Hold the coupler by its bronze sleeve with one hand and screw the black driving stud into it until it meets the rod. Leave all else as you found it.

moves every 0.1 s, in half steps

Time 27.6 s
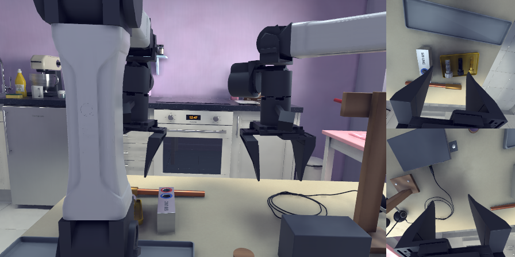C511 R542542370498600502400498498075 L474543371501600499400501499075

L500500500500500500488
L491514505508492501500
L476534515522478501483
L462554525536468503500
L449564534548462504488
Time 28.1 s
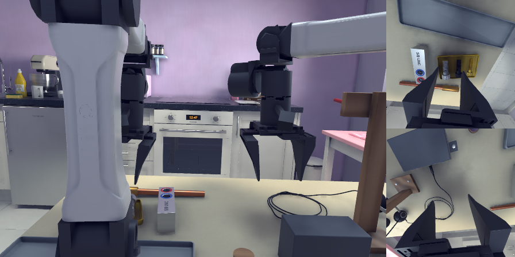C511 R542542370498600502400498498075 L471547371501600504400501492041

L443560549558460507500
L440554559563464510500
L446542560557470509500
hold
hold
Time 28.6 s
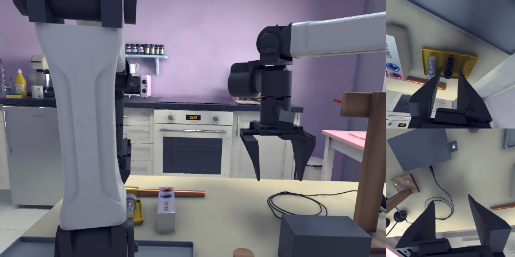C511 R542542370498600502400498498075 L462557375494596527403501475040

L489496535520496503500
hold
hold
hold
L501502506504498499500
L503526506502496500500
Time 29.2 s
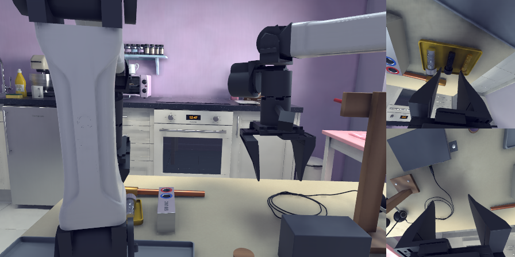C511 R542542370498600502400498498075 L461557378492594532403501474040

L503550506498492500500
L503562506
L504564502
L501554504
L501540508
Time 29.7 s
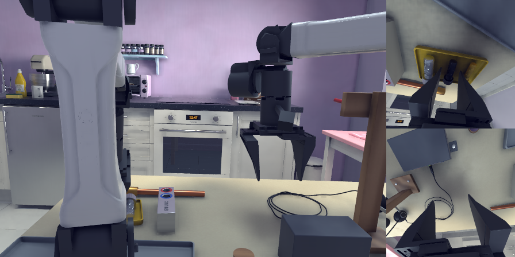C511 R542542370498600502400498498075 L462565378493595530404501472040

L499528508504496502500
hold
L500516502
L500514502500498502491
hold
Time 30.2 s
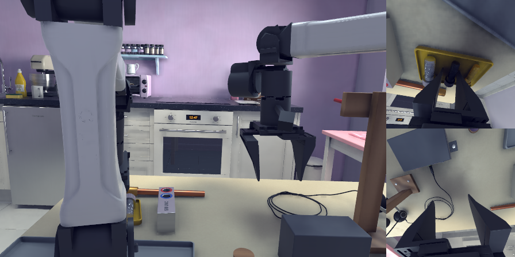C511 R542542370498600502400498498075 L462566379492595532404502472030

hold
hold
L498514498500498502470
hold
hold
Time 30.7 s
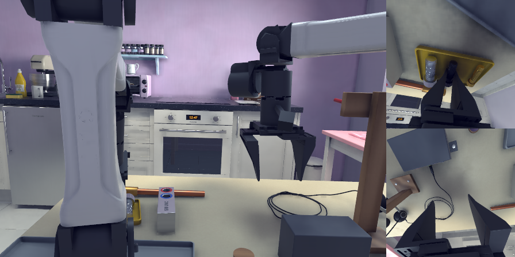C511 R542542370498600502400498498075 L461566380492594532404502472015

L499514496498498502500
hold
hold
R488484500509482511497 L500472500500498502500
R474466499517462522494 L502432502504500501500
R468450500524444531500 L511398507506510499500
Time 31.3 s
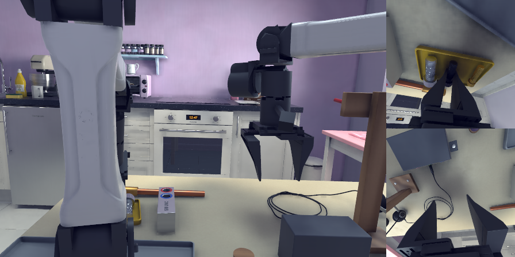C511 R541542370497600503400498495069 L462565379492595531404502472015

R464432497529434538497 L522368517512522498500
R460414495535426541500 L536360531522540499500
R460408495539424541497 L554374531524560501500
R462410495542422538500 L568396523524572501500
R464416495544422536497 L574408518524580503500
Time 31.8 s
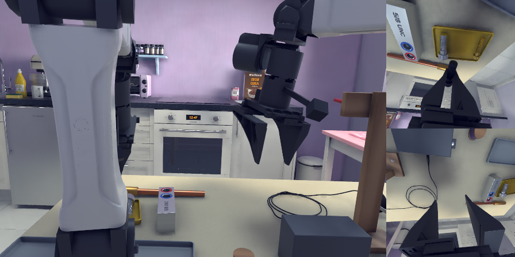C511 R536532370476596516410485460063 L466545384498591542401503490015

R466416496546422532500 L576408518528584506500
R466414498550422533497 L576402522533584506500
R466408498552424531500 L578396520537586507500
R466402498556424531497 L579394516539584507500
R468396496559426530500 L581394510541584509500
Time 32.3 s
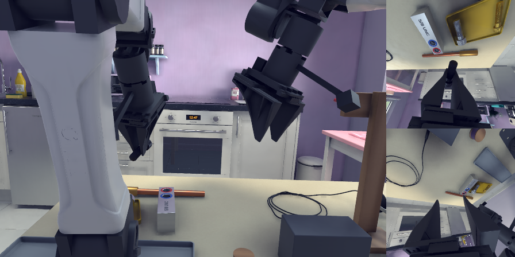C511 R532519369455585525435487425054 L479532387517584551406498534015

R471394494561428530497 L582394505543584510500
R473390492563432528500 L583392497545584510500
R475386491567434527497 L584390491547582508500
R475384489569436527500 L583388484549582508500
R478382485569440527497 L583386478549580508500
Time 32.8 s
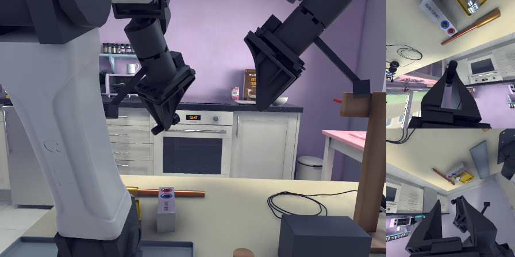C511 R529503368434568531465509407048 L493517387537574556429483569015

R484382484569444525500 L582386470551580509500
R486382484569448525497 L581386464554580507500
R490386485566454523500 L578388456554578507500
R492396485562460520500 L575390449556576505500
R494420487548470516500 L572392445556574505500
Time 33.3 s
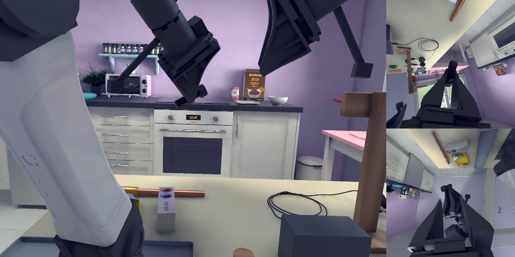C511 R528485366419548532487539409042 L505502381558561554463461584015

R493448489 L568394442556570503500
L562400443552564503500
R493484493512490504500 L553410446548558500500
L540428457538544501500
R497492492 L526448471
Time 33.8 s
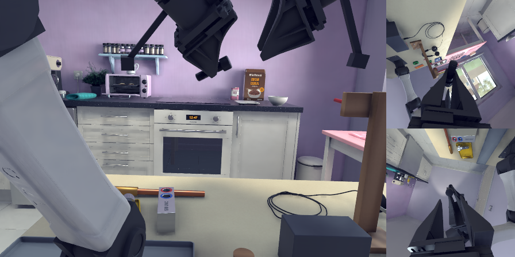C511 R528479366415542532492550414042 L515489373574550546491440580015

R497496494502496502500 L516466486
R498498498 L510476497512510498500
R498498498502498500500 L506478501510506497500
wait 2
R478508499500498502500
R460518501499498504500
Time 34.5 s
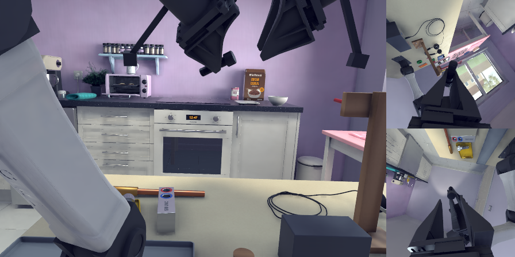C511 R528479366415542532492550414042 L516487372575549544496437578015

R445522505501498508500
R434526508501498510500
R434524512501498510500
R438516512503500510500
R444496511502500514500
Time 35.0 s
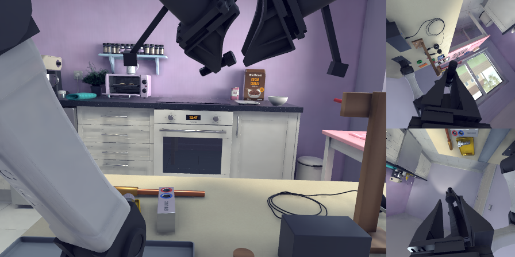C511 R520482367413538532491551414042 L516487372575549544496437578015

R451480508504500515500
R459478507502500514500
R465480508
R471480506
hold
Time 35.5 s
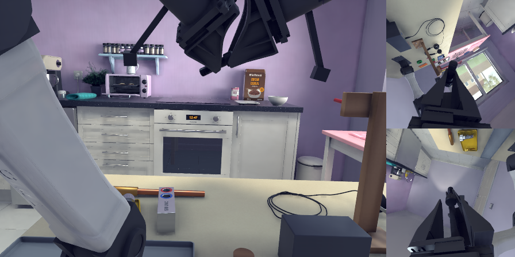C511 R515482369412535532490552415042 L516487372575549544496437578015

R486486502501502506500
R492492501501500504500
hold
R492494499500500502500
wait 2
R491506507500500502496
R490518513500500500500
R488524515
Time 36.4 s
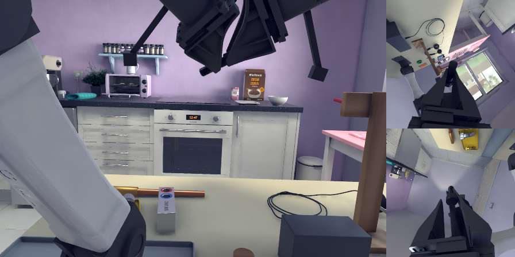C511 R515481369412534532489552415038 L516487372575549544496437578015

R484530512500498500495
hold
hold
hold
hold
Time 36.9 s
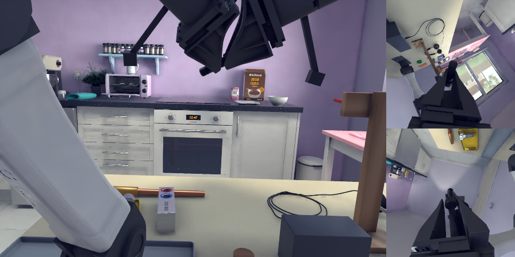C511 R514483369411534532489552415033 L516487372575549544496437578015

hold
R491518509500498498467
hold
hold
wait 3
R491510507 L506480499508504497519
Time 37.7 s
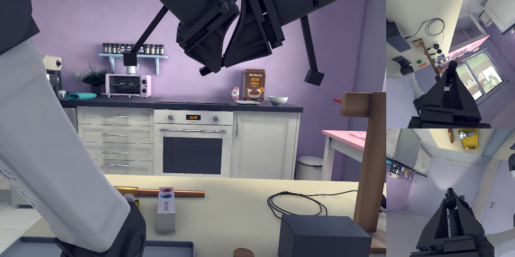C511 R514483369411533532489552415023 L516487372575549544496437578015

R493502505502498500500 L502480498506504497522
R494500503 L485480492504504499500
R494496503502498502500 L464480485498502498500
L440480480490496497500
L428488479480490495500
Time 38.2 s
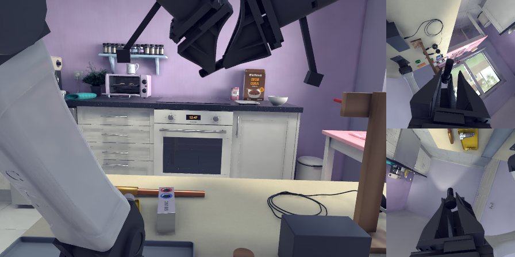C511 R514483370411534532490552415023 L511485373574549547493437577037

L434512483463478493500
R496494503504498501500 L446536493449468489500
R497486506517494494500 L461550507441460486500
R499476510534488484500 L467552522442452484500
R500474512548482474500 L468552528442444484500
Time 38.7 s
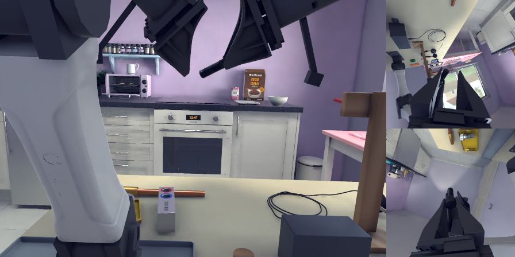C511 R514484369412535531492554416023 L500490374567557547476457587037

R502472514559478465500 L464550530443438487503
R506476515564474460500 L462550527443434489500
R509484511567470452500 L460550529445432489500
R509492509567466448500 L462550529445428489500
R509496507569464446500 L462548529447426489500
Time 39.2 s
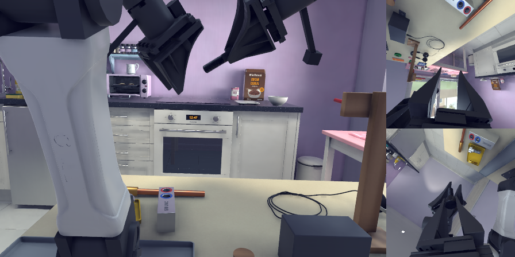C511 R515480371415543531515576436023 L496500378557569545447489584040

R509498505570460444500 L464548530449424491500
R510496501568458444500 L466546528451424492500
R508494499567456446500 L466546528453422492500
R506492497565454448500 L466546530452422494500
R507492495563454450500 L466546530454420494500
